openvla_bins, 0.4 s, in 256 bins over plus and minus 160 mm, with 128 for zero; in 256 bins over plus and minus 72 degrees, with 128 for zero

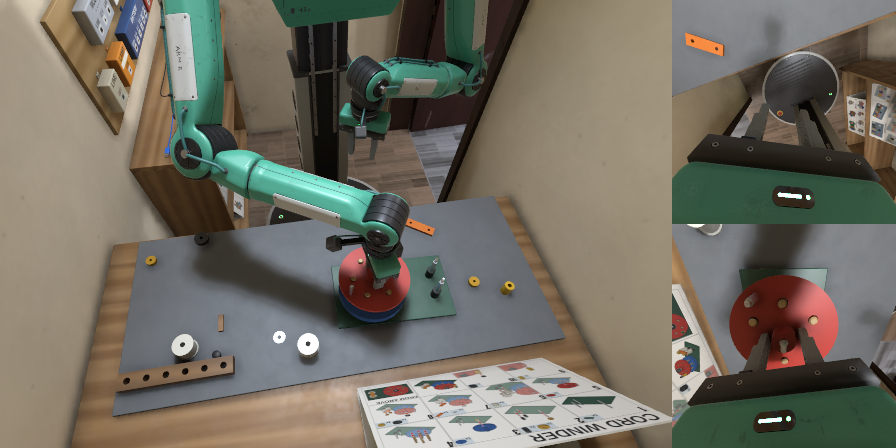R 85 109 806, 0 56 83, -28 -80 54, 43. L 66 -184 928, 0 56 83, -94 -28 19, 44. Base. Camera 851, 0 -56 -83

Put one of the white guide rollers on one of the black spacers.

108 117 99 128 123 121 99 128 128 128 128 128 128 101 128 128 128
